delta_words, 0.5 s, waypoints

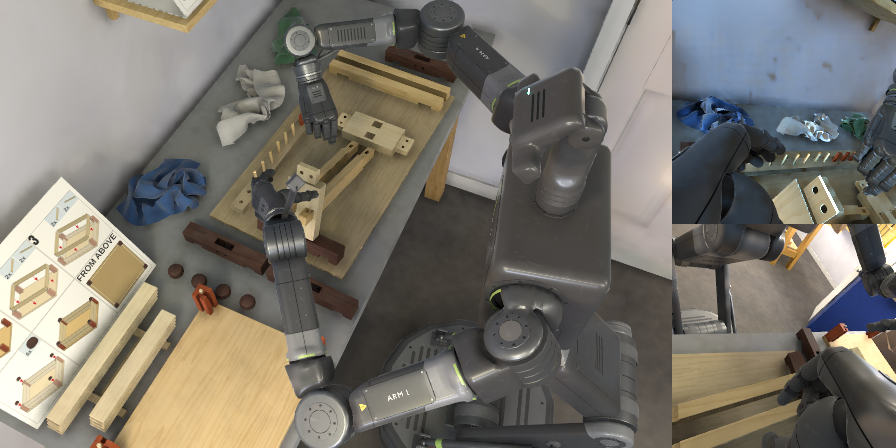R -51 1041 946, 3 100 -2, 31 -3 -95, 17, tips 15 23 125, 16 67 126, 6 43 74, -10 40 66, -22 39 60. L -125 982 754, 41 56 72, 87 0 -49, 92, tips 15 7 124, 21 -100 125, 5 -100 125, -12 -101 122, -27 -99 105. Base. Camera 1223, -3 83 55, 100 3 0

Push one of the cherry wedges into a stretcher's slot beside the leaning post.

R left 5 down 21 away 67 tipnear 4 cw 34 tipright 4 close 17t501515497i501487497m500500499r500500499l500500499 L right 0 open 1t500500500i500500500m500500500r500500500l500498499 B500500500
